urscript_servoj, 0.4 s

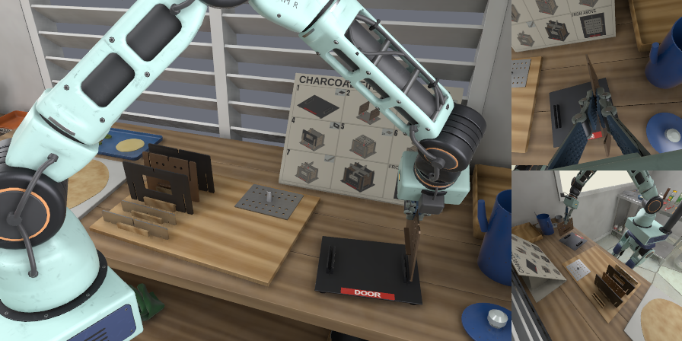R joints 26 44 -17 91 62 53 67, 593 -246 985, 48 32 -82, 55 -83 0, 3. Torso joints 414. Base. Camera -77 -544 1482, 58 63 -51, 72 -69 -4
servoj([0.4507, 0.7616, -0.3034, 1.5954, 1.0832, 0.9258, 1.1616])
rq_move(250)
set_torso([0.414])
set_base([0.000, 0.000, 0.0000])

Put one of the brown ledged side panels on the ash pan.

servoj([0.4604, 0.8155, -0.2842, 1.5722, 1.1008, 0.9114, 1.1373])
rq_move(254)
set_base([0.000, 0.000, -0.0001])
